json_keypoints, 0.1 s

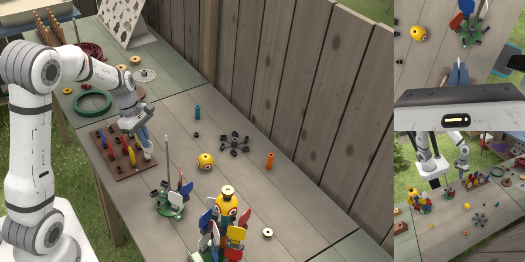R 452 180 1042, 15 -30 -94, -89 -45 0, 2. Base. Camera 98 -665 1939, 40 61 -68, 84 -54 1
{"arm": {"points": [434.2, 216.1, 1154.9, 462.4, 185.3, 1041.8, 442.5, 175.2, 1041.8]}, "base": [0.0, 0.0, 0.000]}

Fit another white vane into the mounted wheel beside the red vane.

{"arm": {"points": [442.6, 166.5, 1146.4, 472.0, 136.5, 1033.6, 454.7, 126.0, 1033.7]}}
